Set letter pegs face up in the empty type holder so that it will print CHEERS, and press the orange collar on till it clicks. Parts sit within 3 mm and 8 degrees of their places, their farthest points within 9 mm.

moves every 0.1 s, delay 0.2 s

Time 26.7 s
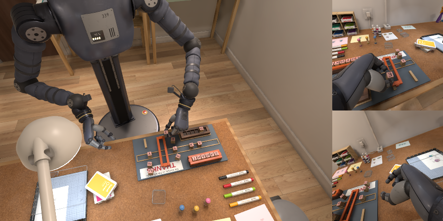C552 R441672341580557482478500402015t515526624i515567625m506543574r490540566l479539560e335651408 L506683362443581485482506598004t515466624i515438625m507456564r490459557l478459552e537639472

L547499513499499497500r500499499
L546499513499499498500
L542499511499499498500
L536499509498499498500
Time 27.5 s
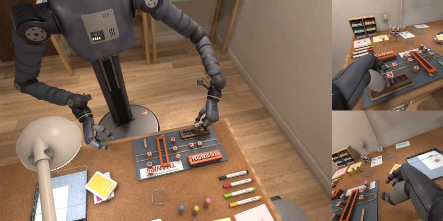C552 R441672341580558482478500402015t515526624i515567625m506543574r490540566l479539560e335651408 L538682370448583480480511597004t515466624i515438625m507455563r490458556l478458551e543631480

hold
hold
L499501500499499499500
L499503500497497498500
L499505500496497498500
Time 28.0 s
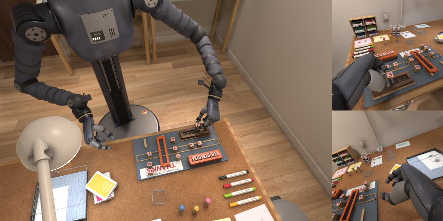C552 R441672341580557482478500402015t515526624i515567625m506543574r490540566l479539560e335651408 L538682370449583480479511597004t515466624i515438625m507455563r490458556l478458551e543632480

L500506500
L500506500
L500506500500500499500
L500505500499500499500
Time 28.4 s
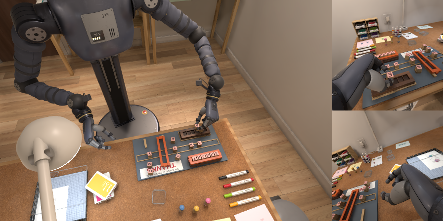C552 R441672341580557482478500402015t515526624i515567625m506543574r490540566l479539560e335651408 L538685370451584475477516596004t515466624i515438625m507455563r490458556l478458551e542633481

L500505500499500499500
L500505500
L500505500
L499504500
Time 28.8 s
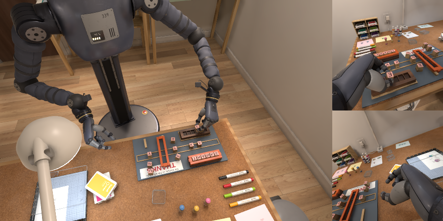C552 R441672341580557482478500402015t515526624i515567625m506543574r490540566l479539560e335651408 L538687370452584474477517596004t515466624i515438625m507455563r490458556l478458551e541634481

L498503501
L498503502502500503500
L501504500504500507500
L503505498505500508500
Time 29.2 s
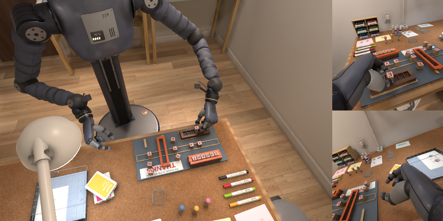C552 R441672341580557482478500402015t515526624i515567625m506543574r490540566l479539560e335651408 L537689370452584474477516596004t515466624i515438625m507455563r490458556l478458551e540635481

L503506498505500509500
L503505498505500508500
L502503499503500505500
L501502499501500503500
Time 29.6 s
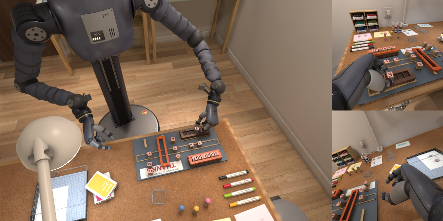C552 R441672341580558482478500402015t515526624i515567625m506543574r490540566l479539560e335651408 L538691369442579480475506597004t515466624i515438625m507455563r490458556l478458551e540636476

L501502500501500501500
hold
hold
Lt500492498i501508498
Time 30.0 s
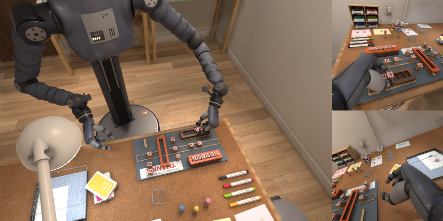C552 R441672341580557482478500402015t515526624i515567625m506543574r490540566l479539560e335651409 L539691369438577482475503597004t516466624i515438625m507455563r490458556l478458551e540637474

Lt500499500i500501500
Lt500501500i500499500
Lt500503500i500498500
Lt500504500i500497500
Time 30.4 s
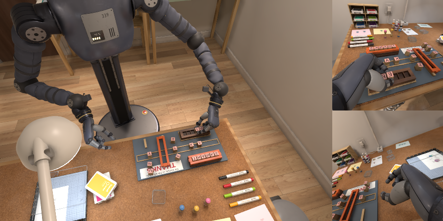C552 R441672341580557482478500402015t515526624i515567625m506543574r490540566l479539560e335651409 L539691369438577482475503597005t516466624i515437625m507455563r490458556l478458551e540637474

Li500497500
Lt499504500
L500501500t499504500i500498500
hold
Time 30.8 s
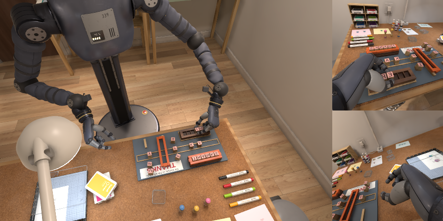C552 R441672341580557482478500402015t515526624i515567625m506543574r490540566l479539560e335651409 L539691369439577482475503597009t517469624i515434625m507455563r490458556l478458551e540637474

Lt498503501i500498500
Lt498503501
hold
L500500500i500502500
L500496500
L498492499500499500500t497503500
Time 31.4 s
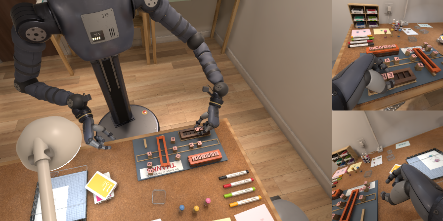C552 R441672341580557482478500402015t515526624i515567625m506543574r490540566l479539560e335651409 L539691369439577482475503597012t517471624i515432625m507455563r490458556l478458551e540637474

L494487496500496500500t499502500m500501503r500501502l500501501
L487487492500493499500t500501500i500499500m500501506r500503503l501502505
L478492486501488499500m499500506r500501506l500501504
L472498482501484499500t500499500i499500500m499500508r500501508l501501507
